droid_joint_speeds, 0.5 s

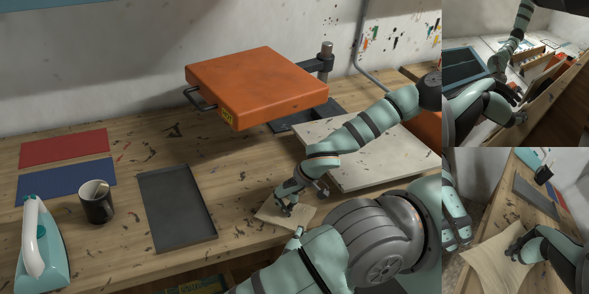R joints 97 8 -106 79 -116 41 -147, 404 150 16, -9 -15 -98, 49 85 -17, 0, tips 12 43 102, 21 37 104, 2 40 106. L joints 3 62 -62 112 39 50 -33, 308 156 7, 62 -60 -50, -36 35 -87, 22, tips 13 -22 104, 18 -57 105, 4 -56 105. Torso joints 299. Camera -271 556 832, 75 -24 -61, -32 -95 -1

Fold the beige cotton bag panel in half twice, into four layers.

[0.01, 0.00, 0.00, 0.04, -0.05, 0.01, 0.07, 1.00, 0.003, 0.003, 0.000, -0.002, -0.002, -0.002, 0.001, -0.002, -0.001, 0.00, 0.00, 0.00, 0.00, 0.00, 0.00, 0.00, 0.73, 0.000, 0.000, 0.000, 0.000, 0.000, 0.000, 0.000, 0.000, 0.000, 0.000]
